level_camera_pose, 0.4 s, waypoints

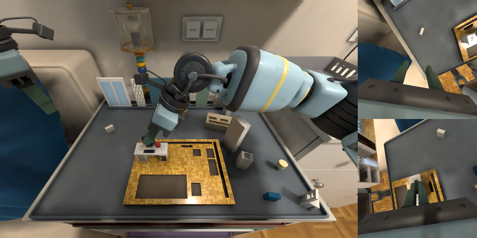R -83 286 212, -53 83 -16, 3 21 98, 7. L -323 196 250, 1 100 1, 74 0 -68, 45. Base. Head 0 45. Camera 392, 0 71 71, 100 0 0
R479572303447583484503521598007 L419549313501600501574500432045 B500500500 E500500

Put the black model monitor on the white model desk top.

R479572304447583484503521598004 L419549312
